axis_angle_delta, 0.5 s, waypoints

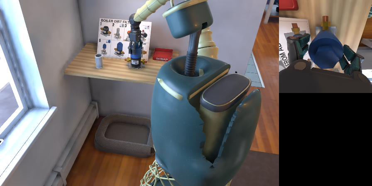R 754 -349 130, 0 0 -100, -29 96 0, 95. Base. Camera -448 789 987, 57 -56 -60, -70 -71 0

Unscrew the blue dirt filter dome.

position: 0.0 0.0 -0.1; rotation: 0.61 0.01 0.79 0.2; gripper: 6.8
base: 0.0 0.0 0.0
